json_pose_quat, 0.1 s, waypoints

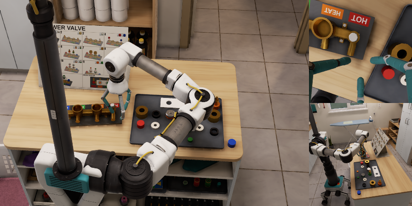R 503 -14 78, 0 0 -100, 3 -100 0, 47, tips 0 -30 200, 26 15 199, -26 15 200. Base. Camera -690 -415 1495, 66 14 -74, 21 -98 1
{"arm": {"position": [0.503, -0.014, 0.078], "rotation": [0.002, -1.000, -0.013, -0.001], "gripper": 0.047, "thumb": [0.000, -0.030, 0.200], "index": [0.026, 0.015, 0.199], "middle": [-0.026, 0.015, 0.200]}, "base": [0.000, 0.000, 0.000]}

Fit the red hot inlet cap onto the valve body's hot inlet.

{"arm": {"position": [0.506, -0.072, 0.066], "rotation": [0.001, -0.948, -0.319, -0.001], "index": [0.026, 0.015, 0.200]}}
